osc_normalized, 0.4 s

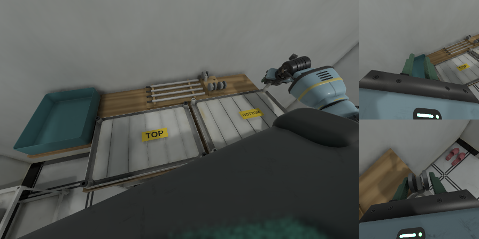R 504 -748 81, 47 -42 -78, -67 -74 0, 52. L 397 408 557, 87 -37 -34, -49 -76 -43, 26. Base. Head -23 54. Camera 160 -28 524, 54 -23 -81, -39 -92 0

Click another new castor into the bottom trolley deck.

[-0.064, 0.067, 0.251, 0.000, 0.000, 0.000, 0.05, 0.000, 0.000, 0.000, 0.000, 0.000, 0.000, 0.53, 0.000, 0.000, 0.000, 0.000, 0.000]
